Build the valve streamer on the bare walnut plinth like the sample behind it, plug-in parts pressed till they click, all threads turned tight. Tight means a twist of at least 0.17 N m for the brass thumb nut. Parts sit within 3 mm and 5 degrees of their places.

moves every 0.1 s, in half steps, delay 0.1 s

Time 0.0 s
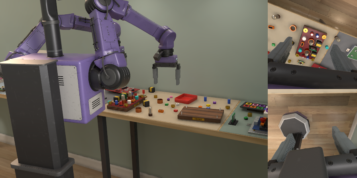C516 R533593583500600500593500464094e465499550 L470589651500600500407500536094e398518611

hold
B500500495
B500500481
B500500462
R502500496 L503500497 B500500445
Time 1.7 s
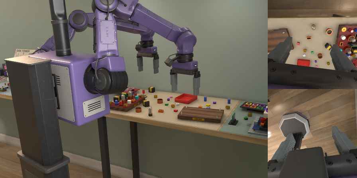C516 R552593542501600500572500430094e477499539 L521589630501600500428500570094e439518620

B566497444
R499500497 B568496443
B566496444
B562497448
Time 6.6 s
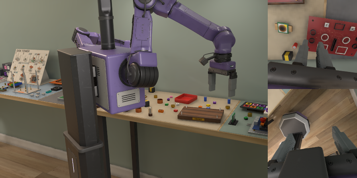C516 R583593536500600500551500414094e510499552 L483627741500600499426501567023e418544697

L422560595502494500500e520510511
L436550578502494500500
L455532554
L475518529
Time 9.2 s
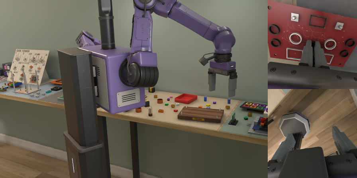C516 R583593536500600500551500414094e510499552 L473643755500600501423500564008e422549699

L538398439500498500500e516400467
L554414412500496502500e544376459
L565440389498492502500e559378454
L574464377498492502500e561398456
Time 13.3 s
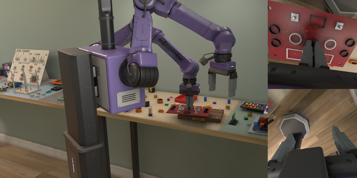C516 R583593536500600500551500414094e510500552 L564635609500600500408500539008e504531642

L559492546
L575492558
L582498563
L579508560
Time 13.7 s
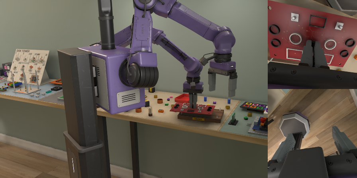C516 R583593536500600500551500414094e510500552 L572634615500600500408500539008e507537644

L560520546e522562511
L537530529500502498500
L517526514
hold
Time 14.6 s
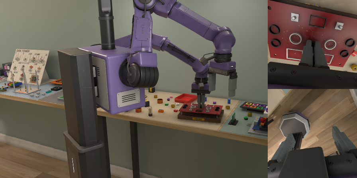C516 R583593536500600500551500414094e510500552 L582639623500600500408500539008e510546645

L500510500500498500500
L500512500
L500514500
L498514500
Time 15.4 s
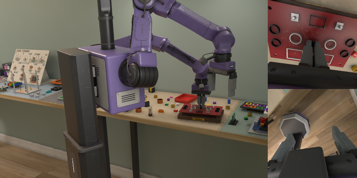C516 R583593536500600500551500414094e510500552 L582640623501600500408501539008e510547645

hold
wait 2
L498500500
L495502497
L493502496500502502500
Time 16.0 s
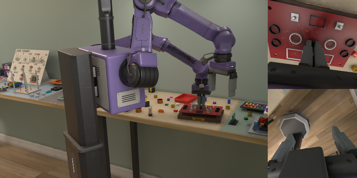C516 R583593536500600500551500414094e510500552 L582640623501600500408500539008e510547644

L495502495
L498502498
L502504500
hold
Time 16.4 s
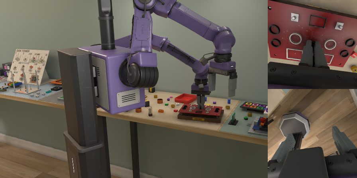C516 R583593536500600500551500414094e510500552 L581640622500600500408500539008e510547644

L502504502
L499504504
L498504502
hold
L496504499
L498506500
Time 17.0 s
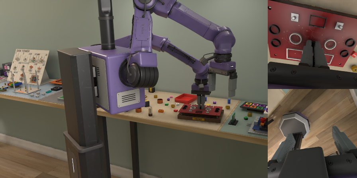C516 R583593536500600500551500414094e510500552 L581640622500600500408500539008e510547644

L498510500
L500514500
L500516500
L500522500
L500500500
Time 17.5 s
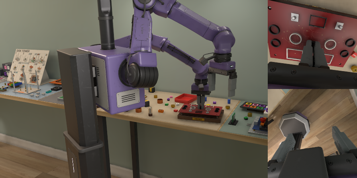C516 R583593536500600500551500414094e510500552 L581640622500600500408500539008e511547644

hold
hold
hold
L500500500
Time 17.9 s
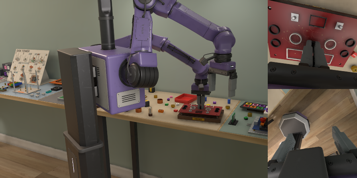C516 R583593536500600500551500414094e510500552 L581640622500600500408500539008e510546644

hold
L500502500
L500504500
hold
hold
L500506500
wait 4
L500506498
hold
L498506500
L496506499
hold
L498506502
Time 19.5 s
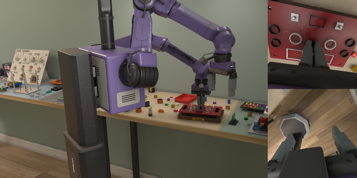C516 R583593536500600500551500414094e510500552 L581640622500600500408500539008e510546644

L499506504
hold
L502506502
hold
L503506503
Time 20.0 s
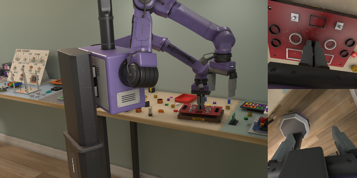C516 R583593536500600500551500414094e510500552 L581640622500600500408500539008e510547644

L506506501
L504504499
L503506497
L499506496
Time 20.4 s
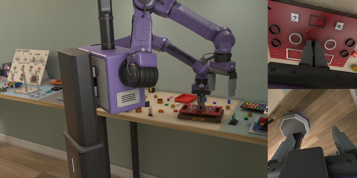C516 R583593536500600500551500414094e510500552 L582640622500600500408500539008e511547644

L499506494
L497506493
L495506493
L493504492
L500500502
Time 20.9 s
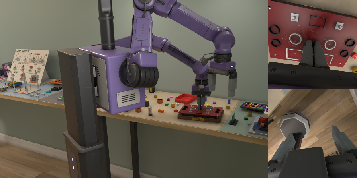C516 R583593536500600500551500414094e510500552 L582641622500600500408500539008e511547644

L502500502500500498500
L502504502
L502508502503500497500
L502512500
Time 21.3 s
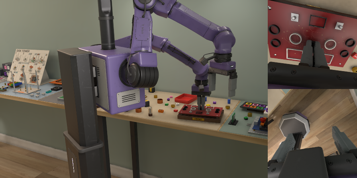C516 R583593536500600500551500414094e510500552 L582642622501600501408500539008e511547643

L502512500503500497500
L502512500
L500512502
L500512502500498498500
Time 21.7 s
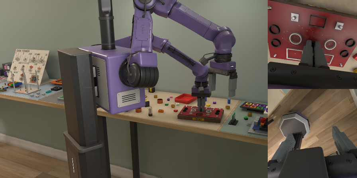C516 R583593536500600500551500414094e510500552 L582643622501600501408501539008e511548643

L500514502503498497500
L500514502
L500514502502500498500
L500512502500500500500
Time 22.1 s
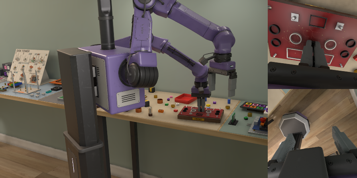C516 R583593536500600500551500414094e510500552 L582644622502600501408502539008e511548643

L500510502
L500510500498502502500
hold
L502500500500500500500
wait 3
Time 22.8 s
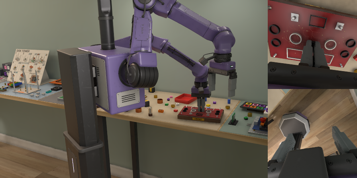C516 R583593536500600500551500414094e510500552 L582644622502600501408502539008e511548643

R500500500
L500502502500500500510
L500502502500500500508
L500500502
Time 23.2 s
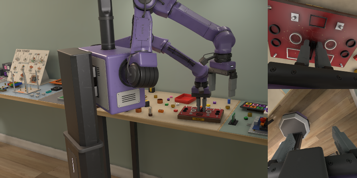C516 R583593536500600500551500414094e510500552 L582644622502600501408502539016e511548643

L500476500e495490511
L498448502e489476520
L477428522e473446541
L448426548500504500500
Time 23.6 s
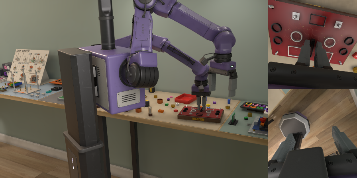C516 R583593536500600500551500414094e510500552 L582639622502600501408502539016e510545645

L417440578500506500500
L396460598500508500500
L384478608500508502500
L379490611500508502500
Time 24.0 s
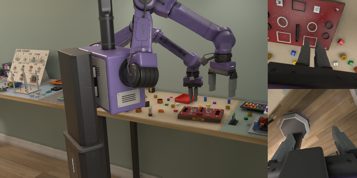C516 R583593536500600500551500414094e510500552 L569631635503600501409502542016e500531657

L379496611500508502500
L379498613500508502500e408456582
L379500613500510502500e402466583
L377502612499510504500e398474582
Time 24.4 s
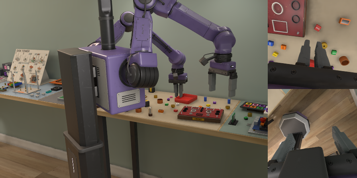C516 R583593536500600500551500414094e510500552 L551630652503600501411502546016e486523669

L377502612499510504500e393480577
L379502613500508502500e388486572
L379502613500508502500e381492566
L379502613500508502500e376500561
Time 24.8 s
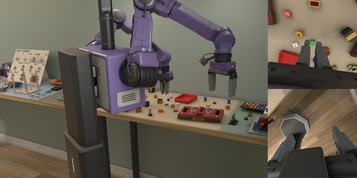C516 R583593536500600500551500414094e510499552 L534630669503600501413502550016e470520680

L377502612500508502500e371506554
L375502610500508502500e367512546
L374502607502510502500e363518537
L370502605502510502500e361524529
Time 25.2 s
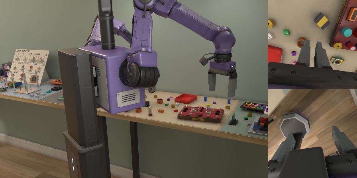C516 R583593536500600500551500414094e510500552 L516630686503600500416502554016e449522688

L369502602502510502500e359528518
L368504598499508504500e368524504
L367506592499510504500e423476469
L365506591499508504500e485430437
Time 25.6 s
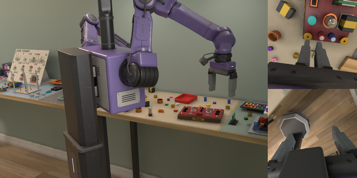C516 R583593536500600500551500414094e510500552 L496630700502600500418502558016e429525690

L363502591502508502500e527406422
L360496594502508502500e540418429
L360494594504508501500e530446447
L358496594502508500500e517470469
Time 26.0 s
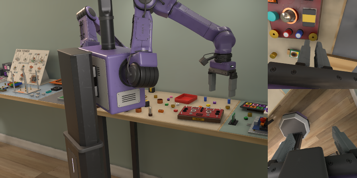C516 R583593536500600500551500414094e510500552 L476631713501600499421502562016e432513679

L359498594502508500500e505488485
L359498590502508500500e494500499
L362498588502510502500e488510510
L362500586502510502500e480518518
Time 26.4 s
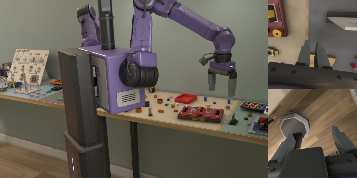C516 R583593536500600500551500414094e510500552 L455631727502600500424501565016e432512678

L362500586502510502500e476526523
L360502586502508502500e475532529
L360504586500508502500e482540535
L360508586500508502500e489546541
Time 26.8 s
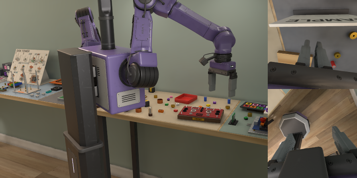C516 R583593536500600500551500414094e510499552 L435631741501600500427501568016e428516682

L365516583500510502500e496558548
L372524580e499566553
L398540563502508500500e501568551
L429552544e507562544
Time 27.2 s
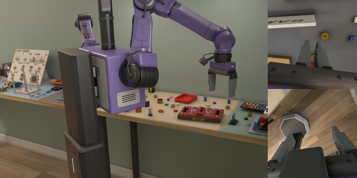C516 R583593536500600500551500414094e510500552 L415634753501600499429501571016e427525689

L462548522
hold
hold
hold
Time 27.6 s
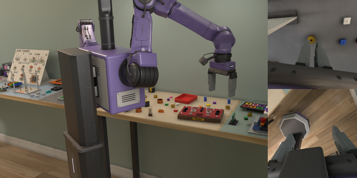C516 R583593536500600500551500414094e510500552 L410640756501600500431501572016e428531693

hold
hold
L500500500500500502524
L500500500
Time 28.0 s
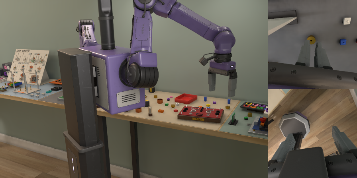C516 R583593536500600500551500414094e510500552 L410640756501600500431500572030e428531693

hold
L500500500500500500500
hold
L502518498
L502538498e511522515
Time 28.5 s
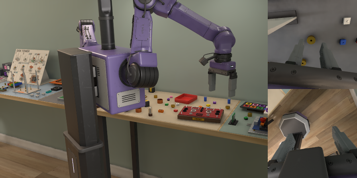C516 R583593536500600500551500414094e510500552 L410640756500600500431500572040e428531694

L505554497e514532520
L505558497e512536521
L503546497e505526513
Le500516508
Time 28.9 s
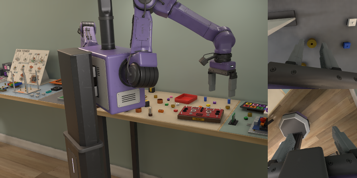C516 R583593536500600500551500414094e510500552 L411647755500600500431500572040e430536696

hold
hold
hold
hold
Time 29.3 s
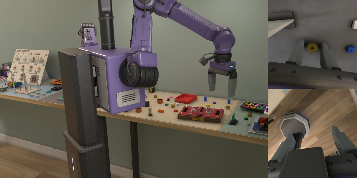C516 R583593536500600500551500414094e510500552 L411649755500600500431500572040e430537697

L502500500500500502460
hold
hold
L500498500500500500500
